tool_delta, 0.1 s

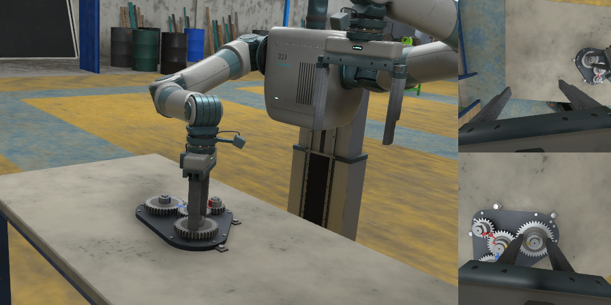R -44 471 1135, 0 100 0, -20 0 -98, 62. L 241 196 943, 0 100 0, -80 -1 60, 128. Camera 1379, 2 26 97, 100 -7 0

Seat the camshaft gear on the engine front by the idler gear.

R500500500500500500500 L500500500500500500500
